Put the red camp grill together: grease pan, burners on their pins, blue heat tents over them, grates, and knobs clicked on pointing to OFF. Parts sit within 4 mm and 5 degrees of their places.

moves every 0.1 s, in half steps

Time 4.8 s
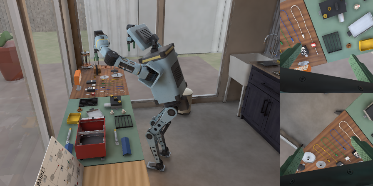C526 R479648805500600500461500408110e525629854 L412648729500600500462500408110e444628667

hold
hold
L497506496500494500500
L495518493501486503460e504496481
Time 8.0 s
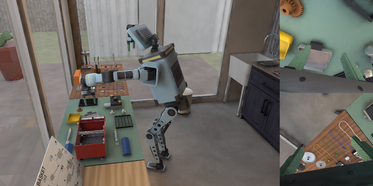C526 R479648804500600500461500408110e525629854 L389742683519591463589500546070e437666661

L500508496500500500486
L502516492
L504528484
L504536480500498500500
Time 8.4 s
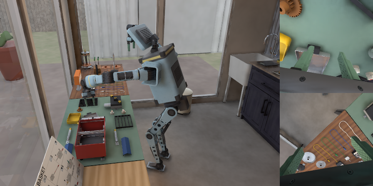C526 R479648804500600500461500408110e525629854 L389747681519591463589500546056e437668660

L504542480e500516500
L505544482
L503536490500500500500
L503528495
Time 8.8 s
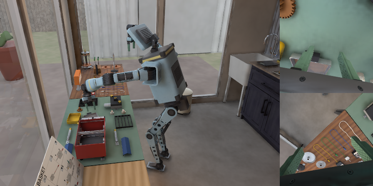C526 R479648804500600500461500408110e526629854 L390755677520591463588500547056e438672660

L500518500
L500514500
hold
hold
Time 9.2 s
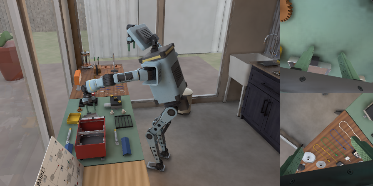C526 R479648804500600500461500408110e526628854 L390758677520591463588500547056e438674661

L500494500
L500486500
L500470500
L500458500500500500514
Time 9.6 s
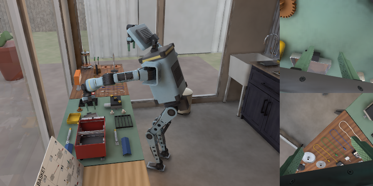C526 R479648804500600500461500408110e526628854 L390753677520591463588500547056e438671659

L500450500
L501448498
L500460500
L500478500
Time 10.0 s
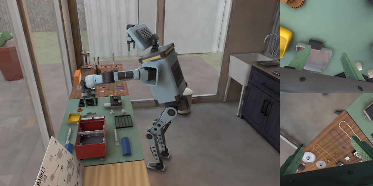C526 R479648804500600500461500408110e526628854 L390744677519591463588500547070e438665656

L501492498
hold
L500500500
hold
L500500500
L498500487
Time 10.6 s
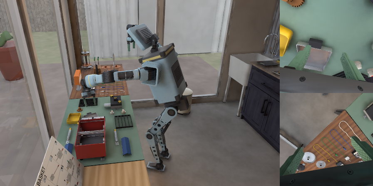C526 R479648804500600500461500408110e526628854 L390743677520591463588500547070e438665656

L496500470
L494500453
L493500443
L494500453
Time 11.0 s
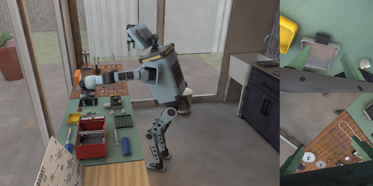C526 R479648804500600500461500408110e526628854 L389743669520591463588500547070e440665651

L497500469
L499500486
hold
hold
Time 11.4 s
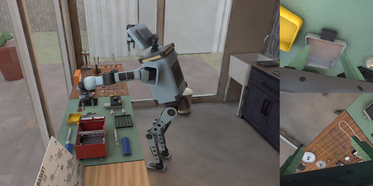C526 R479648804500600500461500408110e526628854 L389743664520591463588500547070e440665648

L499506502500500500486
L499514502
L499526502
L499536502
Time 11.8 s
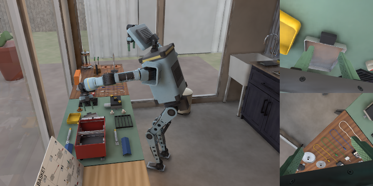C526 R479648804500600500461500408110e526628854 L388747664520591463588500547056e440667649

L499532502
L500522500
L500510500
hold
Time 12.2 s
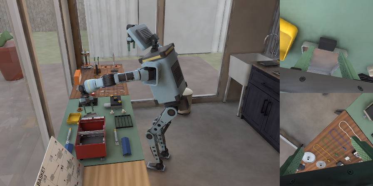C526 R479648804500600500461500408110e526628854 L388751664520591463588500547056e440670651

hold
L500504500
L500508500
L500510500
L500510500
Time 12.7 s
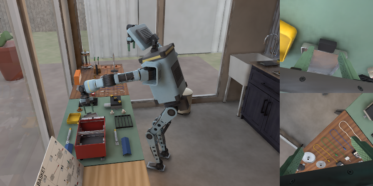C526 R479648804500600500461500408110e526628854 L388753664520591463588500547056e440671652

L500510500
L499512502
L499512502
L500512500
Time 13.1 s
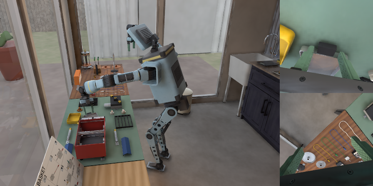C526 R479648804500600500461500408110e526628854 L388755664520591463588500547056e439672653

L500510500
L500510500
L500510500
hold
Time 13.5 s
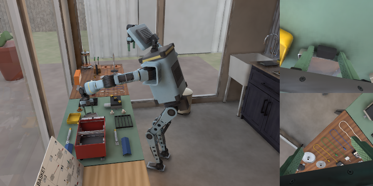C526 R479648804500600500461500408110e526628854 L388758664520591463588500547056e439674653

L500502500
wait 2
L500500500500500500460
L500500500500500500460
L500500500500500500460
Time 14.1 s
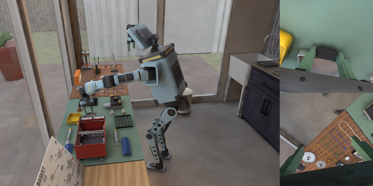C526 R479648804500600500461500408110e526628854 L388758664520591463588500547040e439674653

L500500500500500500460
L500496500
L500484500
L500462500
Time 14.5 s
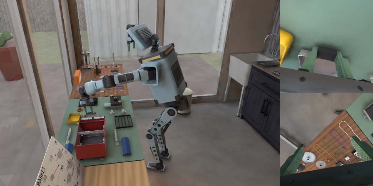C526 R479648804500600500461500408110e526629854 L388757664520591463588500547040e439673653

L502432501e500454484
L502406501
L500390500
L503388499498504499500
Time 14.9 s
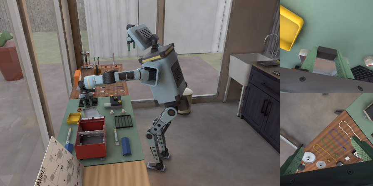C526 R479648804500600500461500408110e525629854 L388741664519591464589500547040e441662647

L510398499497514498500
L517418494497528498500
L529448489498544499500
L538472489499560497500
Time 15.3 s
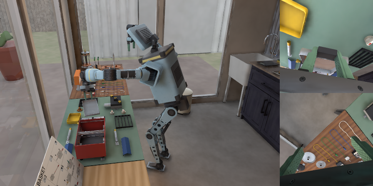C526 R479648805500600500461500408110e525629854 L392720663510591460596501527040e445652638

L544488488499568497500
L545494489499572497500e541492434
L544498490498570499500e545498436
L543498492500568500500e547510437
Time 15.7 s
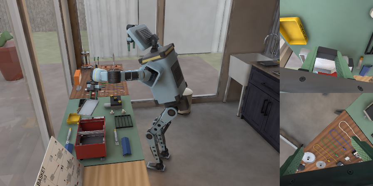C526 R479648804500600500461500408110e525629854 L400718661491591459598500479040e455651623

L545498493499568497500e553518433
L548500492499570497500e562532434
L550498493498574499500
L550498493498574499500
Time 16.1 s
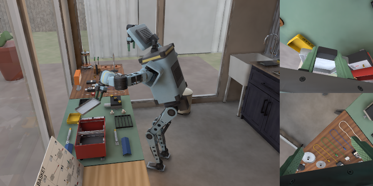C526 R479648804500600500461500408110e525629854 L412718659469591472567500425040e469658608

L550496496498574499500
L550498496501574498500
L549498495500570500500
L549498495500566500500
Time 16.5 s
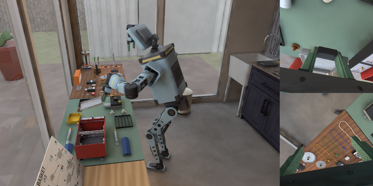C526 R479648804500600500461500408110e525629854 L423717658459591494516500401040e489668597

L545498498498562499500e584548473
L538498498500552500500
L526498498499536502500
L515500497499522502500
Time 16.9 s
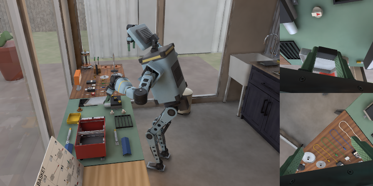C526 R479648804500600500461500408110e526629854 L431717657459591510477500403040e503676593

L507500499
L502498501
L500498500501500503500
hold
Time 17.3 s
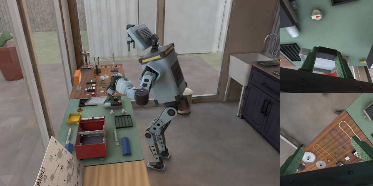C526 R479648804500600500461500408110e526629854 L432717657460591511473500404040e505677593

hold
B500500501
L499498502 B498503509
B494507522
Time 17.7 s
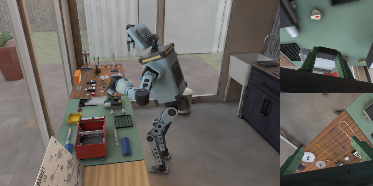C526 R478648804500600500462500407110e524628853 L433717656459591511474500404040e507677592

B489512536
B486516549
B483520559
B481522566
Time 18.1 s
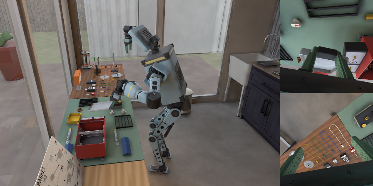C526 R473648787500600500473500404110e510628839 L445717635458591506485500401040e529677578

B479523570
B479523572
B480522570
B481520566
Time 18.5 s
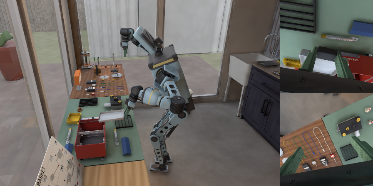C526 R467648751500600500498500400110e492628814 L477717596458591496510500400040e568677563

B483518557
B487515546
B491511533
B494506520
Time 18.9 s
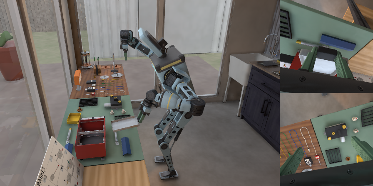C526 R468647729500600501512501401110e483628795 L501717578459591490524500403040e595677558

hold
hold
hold
hold
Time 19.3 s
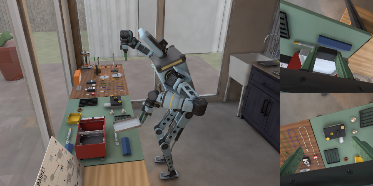C526 R468648728500600500513500401110e483628794 L502717577459591489525500403040e598677558

hold
hold
hold
hold
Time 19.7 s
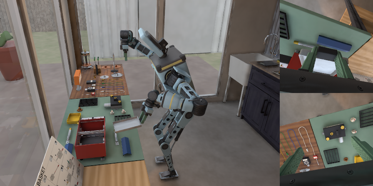C526 R468648727500600500513500401110e483628794 L502717577459591489525500403040e598677558

R499506493499498502500 L500508500
R502516480500494504500e501492494 L501522498
R503532463500488509500e506484494 L502544497
R502544446497484514500e505480487 L502560497
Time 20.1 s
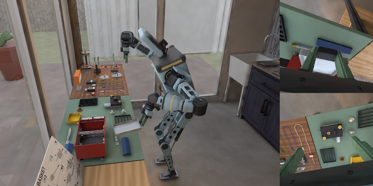C526 R468653721495600499520500402110e483627792 L502724576459591489526500403040e598677559

R502558430496480516500e493492476 L497572496e495484497
R503564421495476518500e480506462 L491576495e478466490
R503566421493476517500e475516459 L484572496e461464483
R504566422493476517500e476518457 L478560495e451470484
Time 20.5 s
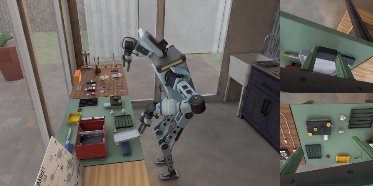C526 R469667704483598494537500407110e480627785 L500741575459591490525500403040e594671556

R505564421490476517500e473526453 L477546496499502502500e450480486
R506566416489476519500e469538448 L479536497e457488490
R504568415488476518500 L485524498499500502500
R504566415489474516500 L492514498
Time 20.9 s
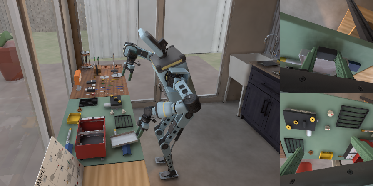C526 R469682686471594482553500415110e474634773 L496748575459591490525500403040e585668554

R507566414489474516500 L497506498
R507566414487476516500
R507568413485476515500
R507566414485474515500
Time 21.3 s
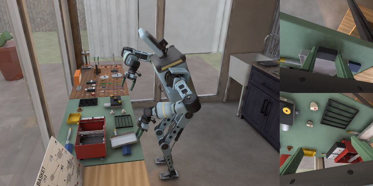C526 R471697666466588467568500427110e470643760 L495748575458590490525500403040e584668554

R507566414485474515500
R505566413483476514500e495548447
R505566413483476514500
R507564414483476514500
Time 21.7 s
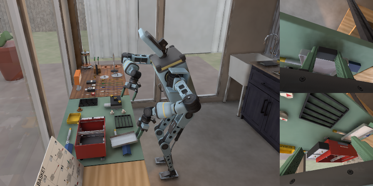C526 R473712647465580451581500442110e469654748 L495748575458590490525500403040e584668554

R507562417483476511500
R508562420481478510500
R508562420481478510500
R508562420482476508500
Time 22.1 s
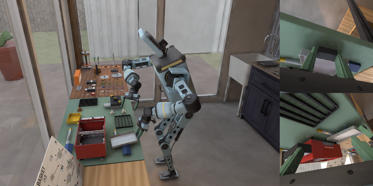C526 R475724631469571437590500455110e470668738 L495748575458590490525500403040e584668554

R505558429484480507500
R502550444487484507500
R500538463491490504500
R498522483495496502500
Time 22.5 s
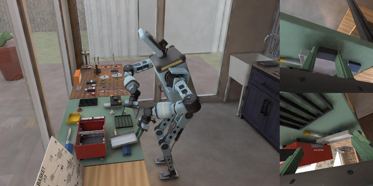C526 R476735618475563426595500468110e474679731 L495748575458590490525500403040e584668554

R498510495
hold
hold
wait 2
R497500501
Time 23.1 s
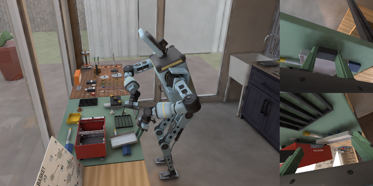C526 R476736618475562426595500468110e474681731 L495748575458590490525500403040e584668554

R496500500
R497500501
hold
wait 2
L499498502
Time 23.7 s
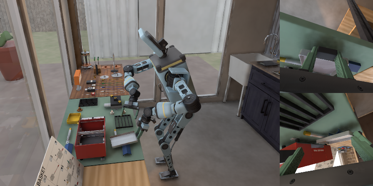C526 R475736618475562426595500468110e474681731 L495748575458590490525500403040e584668554

L495496502
L493492501
L493488501
L493488501
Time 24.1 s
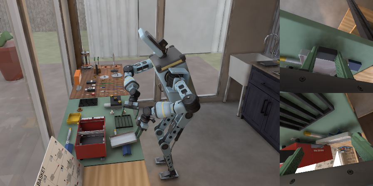C526 R475736618475562426595500468110e474681731 L494747575459591490525500403040e583668553

L492490502
L492490502
L492490502
L493490501
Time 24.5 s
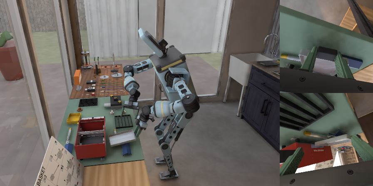C526 R475736618475562426595500468110e474681731 L492745575459591490525500403040e582668553

L491492500
L491494500
L489498499
L488498498
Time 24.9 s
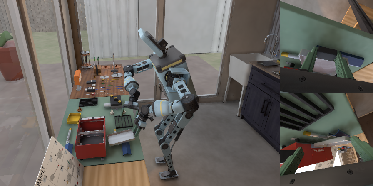C526 R475736618475562426595500468110e474681731 L491744575459591490525500403040e580668553

L488498498
L489498499
L489500499
L488500500
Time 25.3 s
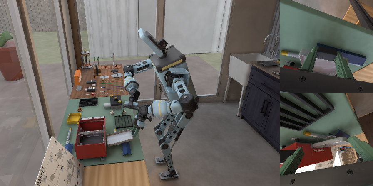C526 R475736618475562426595500468110e474681731 L488744575459591490525500403040e577667553

L489498503
L486498504
L498500499
L499500497
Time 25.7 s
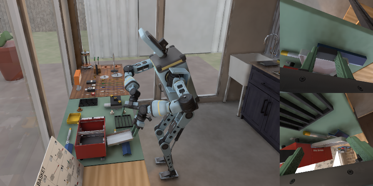C526 R476736618475562426595500468110e474681731 L488744575460591489525500403040e577667553

hold
L498498499
hold
hold
L494498499
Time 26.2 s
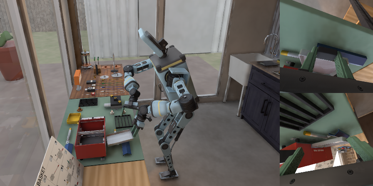C526 R475736618475562426595500468110e474681731 L488744575459591490525500403040e577667553

hold
L494498499
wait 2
L497498498
L500498500
L504498500
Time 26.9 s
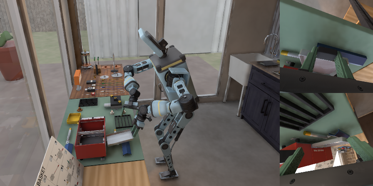C526 R475736618475562426595500468110e474681731 L488744575459591490525500403040e577667553

L505496498
L503494495
L496494495
L490496497
